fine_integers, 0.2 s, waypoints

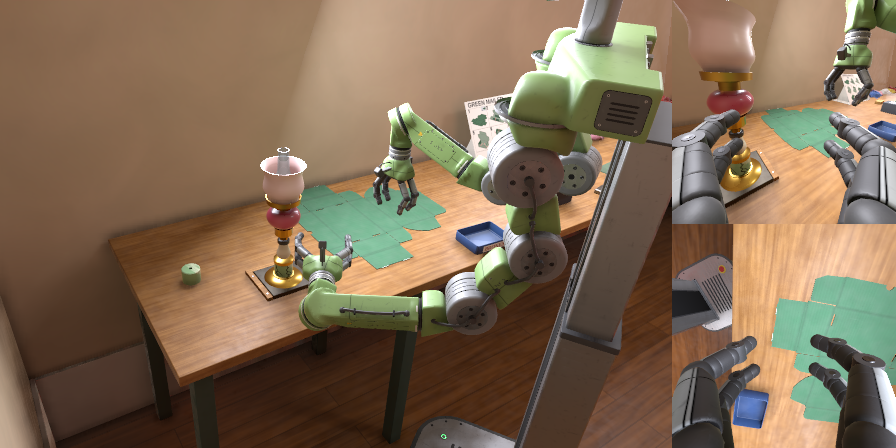R 436 -233 202, 0 0 -100, 94 -35 0, 59, tips 18 -38 146, 18 38 146, -18 38 146, -18 -38 146. L 508 74 214, 42 -91 0, -91 -42 0, 100, tips 18 58 147, 18 -58 147, -18 -58 147, -18 58 147. Base. Camera 17 1118 972, 35 -78 -52, -90 -43 5
43598,-23338,20173,-25832,-17832,-14,5931,1842,-3770,14629,1842,3761,14617,-1842,3761,14617,-1842,-3761,14618,50838,7440,21394,15249,-9674,15177,9992,1842,5828,14659,1842,-5763,14670,-1842,-5765,14670,-1842,5763,14670,0,0,0

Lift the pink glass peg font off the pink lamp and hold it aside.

43624,-23271,20176,-25828,-17830,-23,5976,1842,-3795,14632,1842,3798,14621,-1842,3797,14621,-1842,-3797,14621,50859,7508,21374,15251,-9681,15180,10023,1842,5835,14654,1842,-5799,14665,-1842,-5800,14665,-1842,5799,14665,3011,4405,-340
